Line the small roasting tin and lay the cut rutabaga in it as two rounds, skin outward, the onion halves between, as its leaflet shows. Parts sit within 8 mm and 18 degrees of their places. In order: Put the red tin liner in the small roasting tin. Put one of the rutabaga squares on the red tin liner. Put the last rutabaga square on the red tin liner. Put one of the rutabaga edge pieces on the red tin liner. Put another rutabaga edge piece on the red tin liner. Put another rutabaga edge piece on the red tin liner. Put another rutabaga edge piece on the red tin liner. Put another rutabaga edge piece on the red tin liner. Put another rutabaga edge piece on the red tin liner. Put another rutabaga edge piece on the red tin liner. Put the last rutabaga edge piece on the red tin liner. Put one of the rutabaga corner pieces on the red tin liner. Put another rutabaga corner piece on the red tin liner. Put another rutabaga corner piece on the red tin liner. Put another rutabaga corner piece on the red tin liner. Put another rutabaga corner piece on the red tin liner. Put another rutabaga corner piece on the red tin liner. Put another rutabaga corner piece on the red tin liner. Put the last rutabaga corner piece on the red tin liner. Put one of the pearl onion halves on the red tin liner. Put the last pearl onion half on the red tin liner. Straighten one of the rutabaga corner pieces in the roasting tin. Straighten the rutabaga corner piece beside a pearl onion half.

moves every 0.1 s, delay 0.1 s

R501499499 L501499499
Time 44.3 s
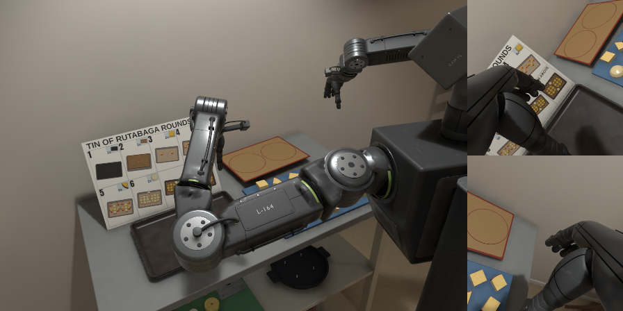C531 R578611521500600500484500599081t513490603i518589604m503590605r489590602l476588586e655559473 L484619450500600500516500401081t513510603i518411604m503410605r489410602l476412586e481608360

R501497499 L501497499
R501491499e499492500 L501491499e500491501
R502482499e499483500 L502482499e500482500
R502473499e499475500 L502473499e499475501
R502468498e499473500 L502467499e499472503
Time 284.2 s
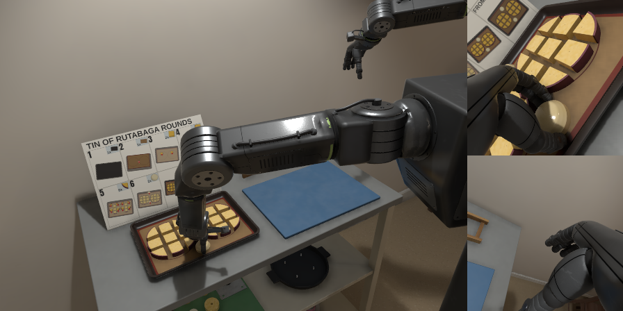C531 R591586518500600500486500599081t513490603i518589604m503590605r489590602l476588586e667534470 L468689438500600500516500401041t512488605i520435605m505434605r492465547l482466543e485579384

L502491499i500498500
L502486499
L502482500r500500502l501501502
L501478499i500499500r500501505l501501504
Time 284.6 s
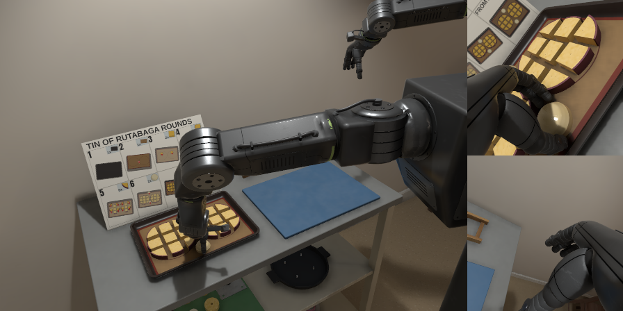C531 R591586518500600500486500599081t513490603i518589604m503590605r489590602l476588586e667534470 L468686438500600500516500401045t512490605i520433605m505432605r492465548l481466544e486579381

L500472498
L497465497
L490460496500502500500r500500502l500500501
L483458495500505500500t500499500r500500502l500500501
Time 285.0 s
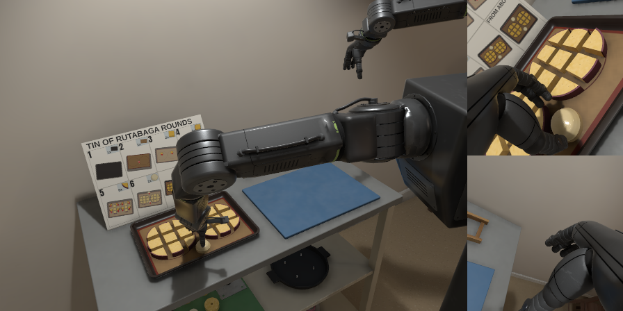C531 R591586518500600500486500599081t513490603i518589604m503590605r489590602l476588586e667534470 L468678438500600500516500401045t512490605i520432605m505432605r492466553l482468547e486574374

L473460491500508500500l500500501
L462465487500510500500r500500502l500500501e501478507
L453470482500511499500l500500501
L448472479500512500500l500500501
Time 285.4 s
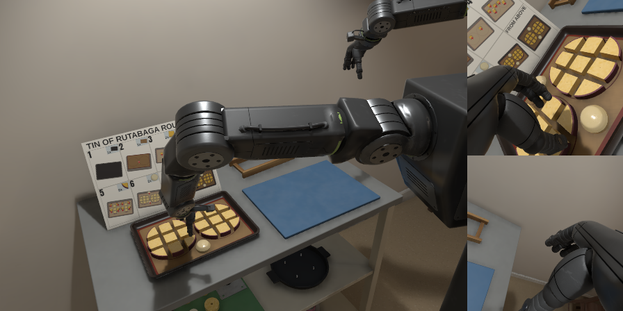C531 R591586518500600500486500599081t513490603i518589604m503590605r489590602l476588586e667534470 L460665436500600500509500400045t512489605i520432605m505432605r492466555l482468548e487563376

L451476479499511500500
L458479483499510500500
L471485488500507500500l501500501
L484491493
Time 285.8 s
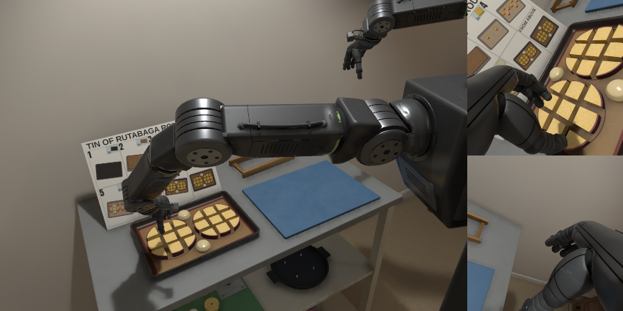C531 R591586518500600500486500599081t513490603i518589604m503590605r489590602l476588586e667534470 L443657430500600500496500400045t512489605i520432605m505432605r492466556l482468549e486564378

hold
hold
hold
hold
L499504504500496501500m500501500
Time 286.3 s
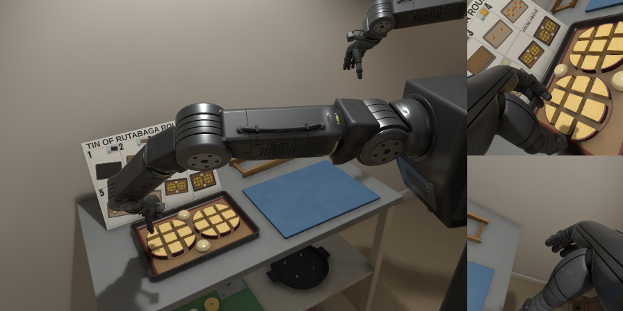C531 R591586518500600500486500599081t513490603i518589604m503590605r489590602l476588586e667534470 L439655428500600500493500400045t512489605i520432605m505432605r492466556l482468550e486565378

L496510511500491500500t500494499i500503499m500503499r500500499l500499499
L493517519500484500500t500498500i500502500m500503500r500499500l500499500
L490522525500480500500t500498500r500499500
L489525529500477501500t501494499i500504500m500504499r500500499l500500499
